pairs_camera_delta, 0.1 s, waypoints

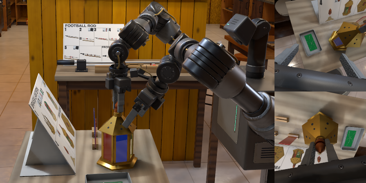R -69 58 1650, -2 96 28, 48 26 -84, 26. L -9 85 1467, -51 74 44, 40 -25 88, 110. Camera 1559, 3 -96 -28

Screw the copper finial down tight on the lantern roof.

R: position x=+0 y=-1 z=-1 rotation rx=+0.0 ry=+0.5 rz=+0.1 grip=+20 | L: position x=+0 y=+0 z=+0 rotation rx=+0.1 ry=+0.5 rz=+0.5
